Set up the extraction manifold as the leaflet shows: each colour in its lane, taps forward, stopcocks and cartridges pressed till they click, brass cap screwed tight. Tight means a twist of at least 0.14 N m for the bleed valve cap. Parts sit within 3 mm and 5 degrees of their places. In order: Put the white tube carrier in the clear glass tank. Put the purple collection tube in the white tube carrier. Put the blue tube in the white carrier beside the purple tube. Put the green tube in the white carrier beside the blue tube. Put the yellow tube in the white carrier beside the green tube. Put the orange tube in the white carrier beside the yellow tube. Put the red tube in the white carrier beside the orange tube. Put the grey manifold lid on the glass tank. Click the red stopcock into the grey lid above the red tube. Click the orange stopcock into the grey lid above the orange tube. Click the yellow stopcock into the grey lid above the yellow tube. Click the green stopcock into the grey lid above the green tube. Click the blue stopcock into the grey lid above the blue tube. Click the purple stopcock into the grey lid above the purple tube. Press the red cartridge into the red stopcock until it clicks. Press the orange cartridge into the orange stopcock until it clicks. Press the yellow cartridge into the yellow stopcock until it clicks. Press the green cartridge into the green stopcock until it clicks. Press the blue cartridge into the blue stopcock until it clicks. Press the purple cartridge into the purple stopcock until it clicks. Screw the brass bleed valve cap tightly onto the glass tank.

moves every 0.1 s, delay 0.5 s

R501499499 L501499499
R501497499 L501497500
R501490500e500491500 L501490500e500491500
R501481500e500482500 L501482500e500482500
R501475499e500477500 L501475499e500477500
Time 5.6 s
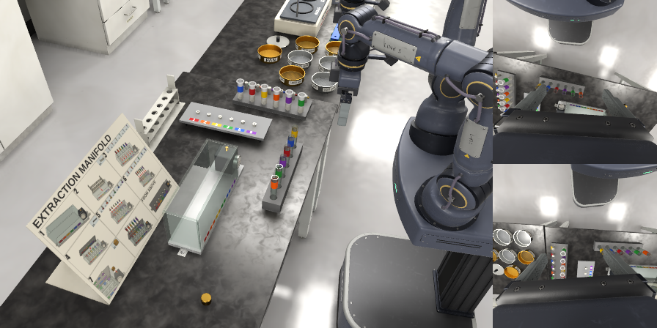C546 R575695560500600500481500402110e652627566 L562690483500600500481500402110e613625424

R501474499e500478500 L501474499e500478500
R501475499e500478500 L501475499e500478500
R501477500e500479500 L501477500e500478500
R501481500e499479500 L501480500e500479500
R501487499e499481500 L501487499e500481500
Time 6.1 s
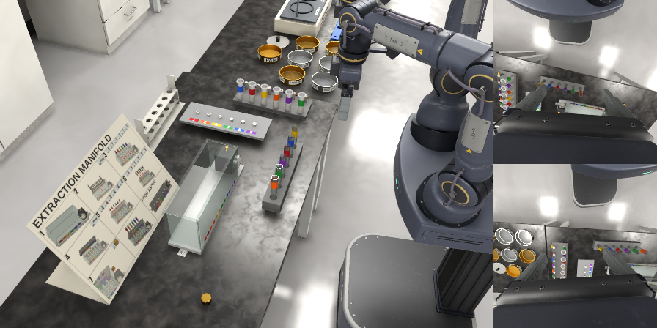C546 R575688560500600500481500402110e653621566 L561683483500600500481500402110e613619424

L501495499
hold
hold
hold
hold
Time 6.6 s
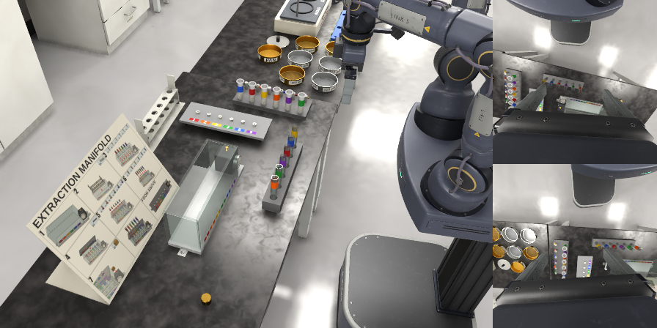C546 R575677560500600500481500402110e652610566 L561672483500600500481500402110e613608424

B502499502
B510497509
B522494521
B535490533
B546487542
B554485550
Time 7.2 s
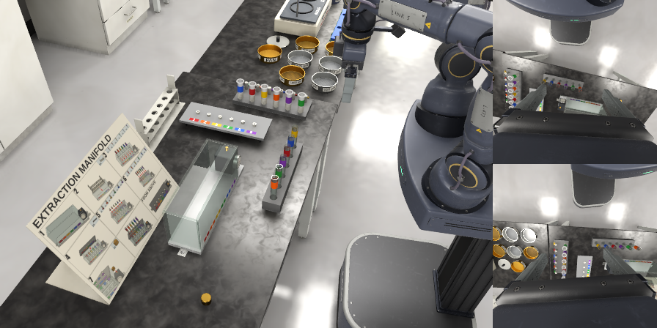C546 R575677560500600500481500402110e652609566 L562672483500600500481500402110e613607424

B559484556
B560484557
B561484557
B556485552
B548487545
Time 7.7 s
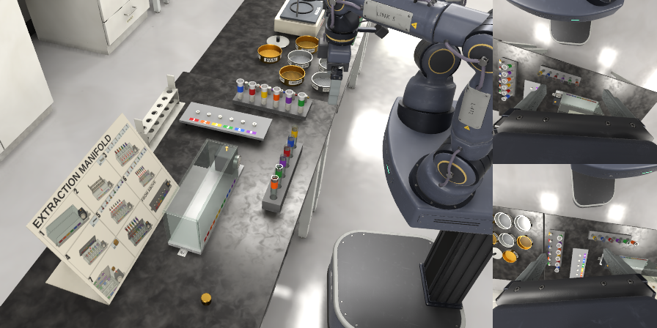C546 R552677559500600500492500400110e623609573 L547672481500600500492500400110e602607428

B537490535
L505498499 B525493524
B513496512
R502499500
hold
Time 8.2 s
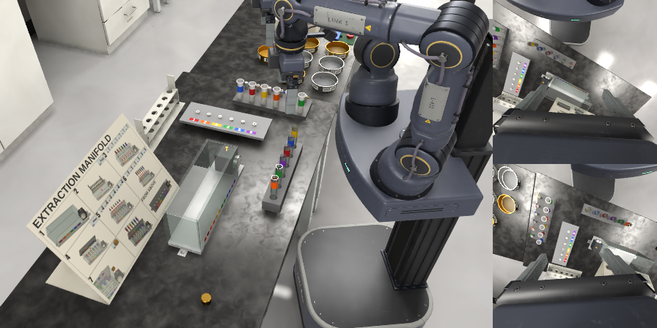C546 R508677549500600500512500401110e578609577 L519672471500600500512500401110e586607430

hold
hold
hold
hold
hold
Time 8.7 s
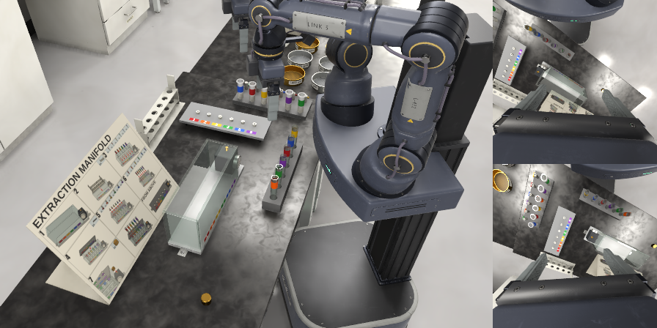C546 R497677544500600500518500402110e568609577 L513672467500600500518500402110e582607430

R493506503500507500460 L502491498
R482514507500515500460 L503483494
R471522511500524500460 L506482483
R465527514500529500500 L510487472
R462530515500532501460 L514495461
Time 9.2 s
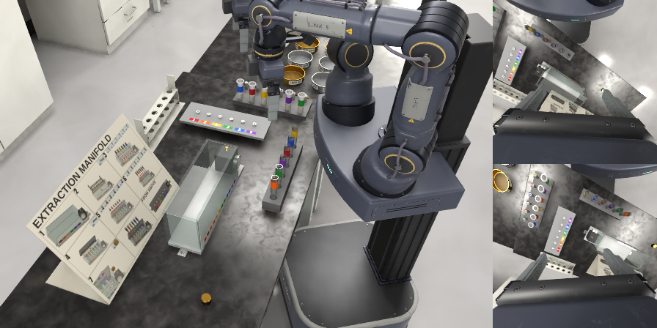C546 R497677544500600500518500402110e568609577 L513672467500600500518500402110e582607431

R462531515501533501470 L517501455
R462531516501533501500 L517505453
R460532516500533501500 L517507453
R460532515500533501500 L516509455
R461533516500533501500 L516510454
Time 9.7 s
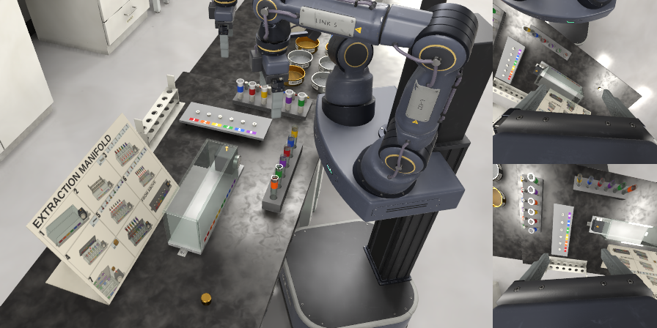C546 R483687549501600500480500402087e553612575 L515665459500600500518500402110e589608426

R461533516500533501500 L516511455
R462532515500532501500 L515511459
R461533515500531501500 L513509467
R461534515500532501500 L509507476
R462535515500532501500 L505503487
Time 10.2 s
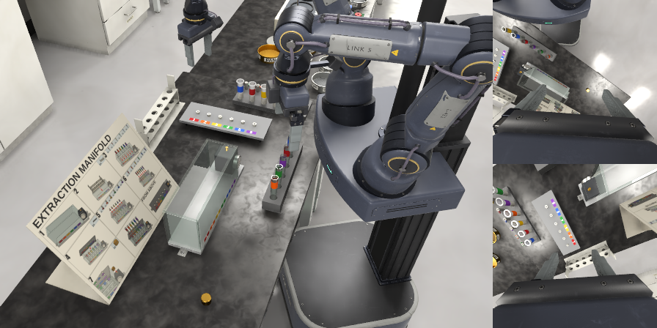C546 R462705558501600500427501431065e532620572 L524669434500600500518500402110e602610421

R464535514500530501500
R465536514500528501500
R469535513500526501500
R477531509500520501500
R487523505500511501500
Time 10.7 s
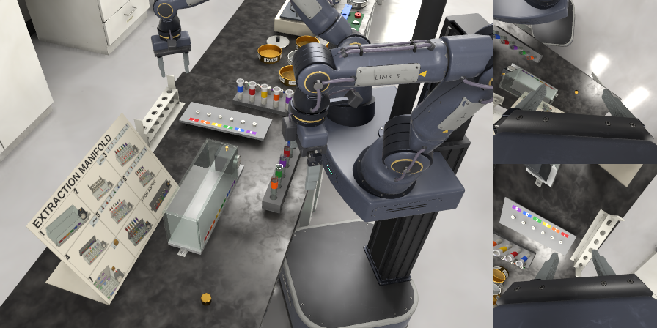C546 R441723566501600500401501484065e512637567 L529674416500600500517500402110e608611420

R494513502500505501500 L502500500
hold
hold
R501499500500500500500
hold
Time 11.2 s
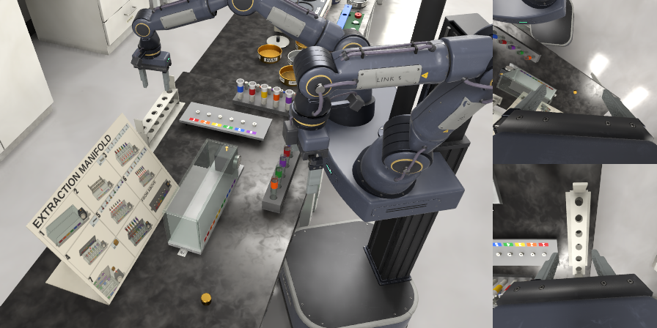C546 R426741572501600500404501528065e499659565 L529674416500600500518500402110e608611420

hold
hold
hold
R502498500 L502499500
hold
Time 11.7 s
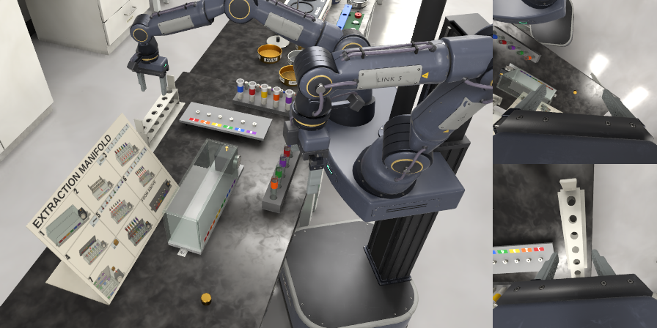C546 R424743572500600500405500530065e499660565 L529674416500600500518500402110e608611420

hold
R501499500
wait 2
R501509500
R501519500
R501525500
R501526500
R502527500
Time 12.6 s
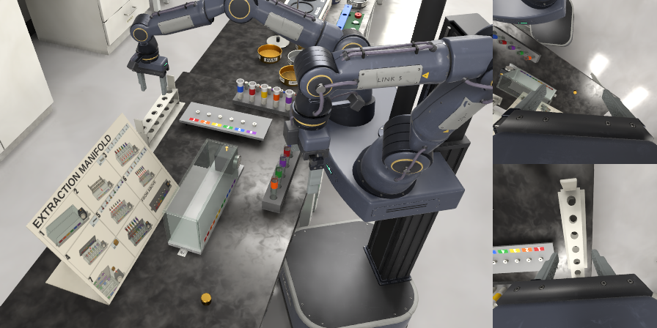C546 R425743573500600500405500530065e499660565 L530674416500600500518500402110e608611420

R501527500
R501524500
R501520500
R501512500
hold
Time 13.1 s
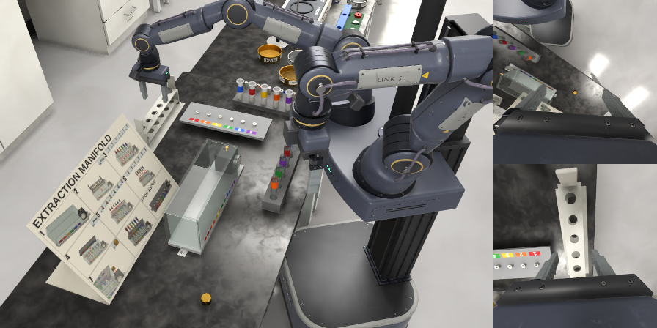C546 R425754573500600500405500530065e497667565 L530674416500600500518500402110e608611420

hold
R501499500500500501460
R501499500500500500460
R501499499500500500460
hold
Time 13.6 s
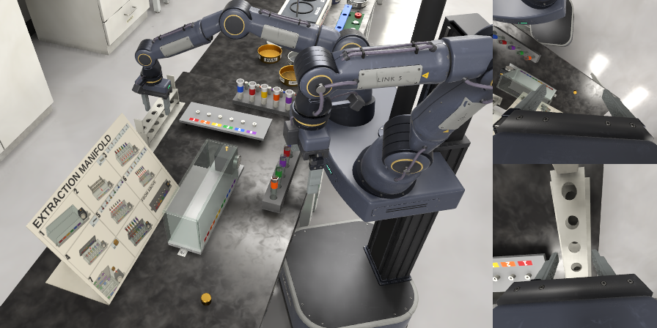C546 R425765573500600500405500530065e495673565 L530674416500600500518500402110e608611420

R501499500500500500460
R501499500500500500490
R501499500500500500490
R501499500500500500490
hold
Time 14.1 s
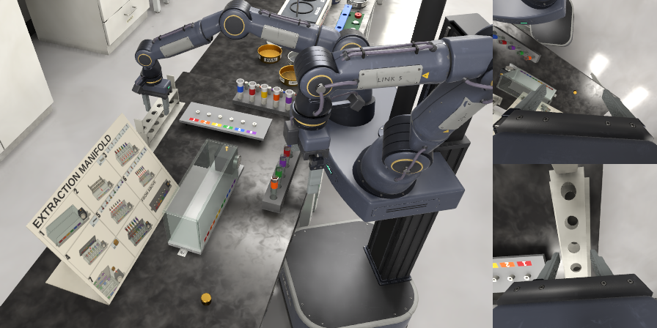C546 R425765572500600500405500530045e495673565 L530674416500600500518500402110e608611420

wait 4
R502485500
R503470499
R505455496 L502499500
R511449492e513460501
R517446487e518454499
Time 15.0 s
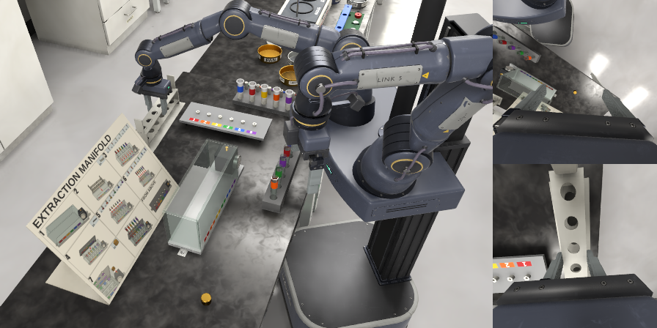C546 R425765572500600500405500530044e495673565 L530674416500600500518500402110e608611420

R522449481e521453496
R527456475500501500500
R529461471
R531466467
R532469463
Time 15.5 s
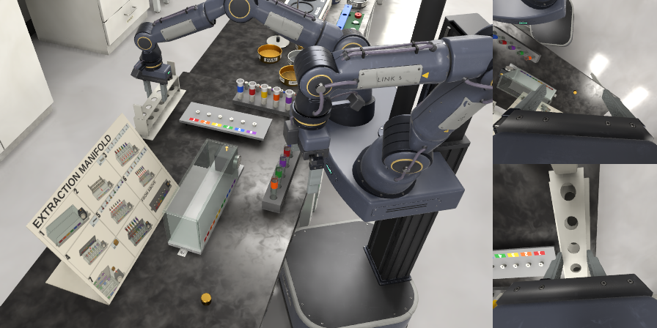C546 R429743569500600500405500531044e501654565 L530674416500600500518500402110e608611420

R530474460
R529477457
R526481454
R523483450500501500500
R519487448
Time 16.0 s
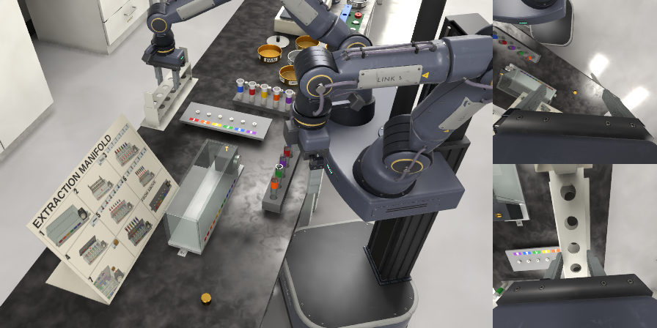C546 R444724553499600500405499531044e515632560 L530674416500600500518500402110e608610420

R516490447
R511493445e498503478
R505495445
R501499446
R498501445499501500500
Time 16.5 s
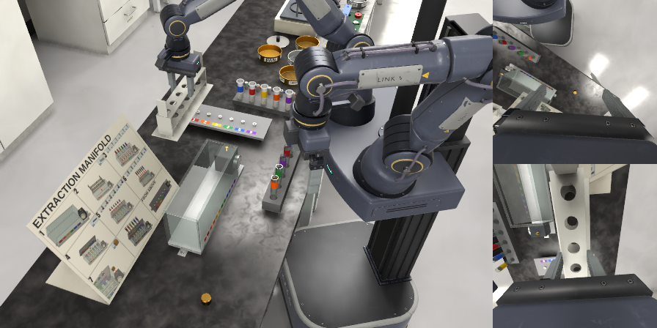C546 R456714528499600500405499532044e524623551 L530674416500600500518500402110e608610420

R494504446
R490507445
R487511449
R486515453
R488518467
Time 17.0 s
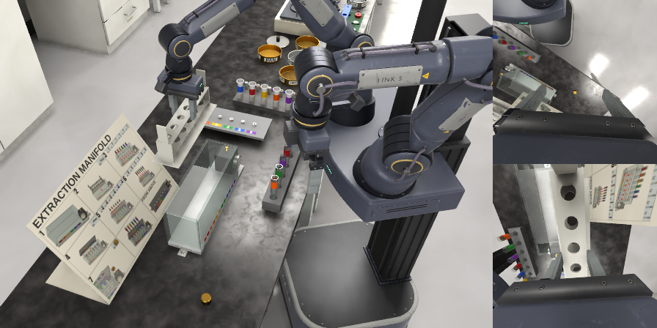C546 R458713499500600500406500533044e521626536 L530674416500600500518500402110e608611420

R493518480
R497510492
R500502498500501500500
R500498501
hold
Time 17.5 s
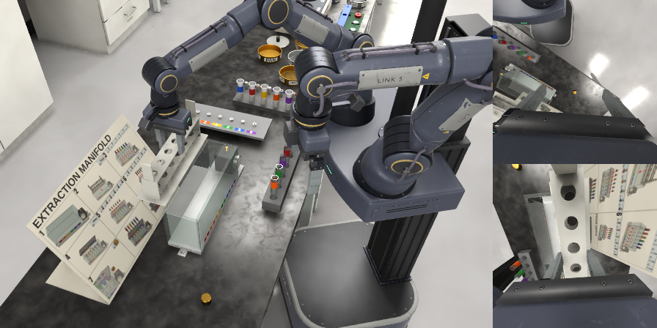C546 R451720473500600500406500533044e513643517 L530674415500600500518500402110e608611420

R502499502
R511500504
R521499506
R528498507
R531499508
